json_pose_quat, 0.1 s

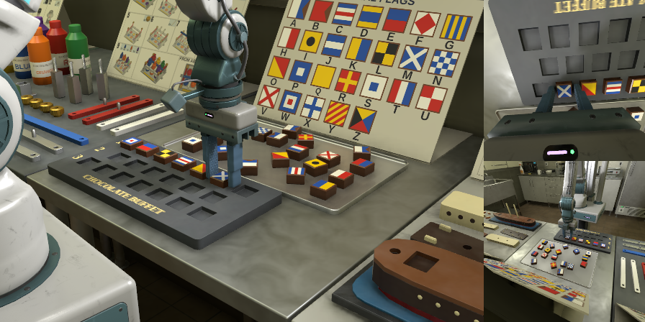R 466 96 34, 1 0 -100, -10 99 0, 38. Camera -62 -542 423, 61 68 -41, 74 -67 -2
{"arm": {"position": [0.466, 0.096, 0.034], "rotation": [0.005, -0.051, 0.999, 0.000], "gripper": 0.038}}

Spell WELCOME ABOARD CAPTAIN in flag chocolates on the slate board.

{"arm": {"position": [0.466, 0.096, 0.037], "gripper": 0.044}}
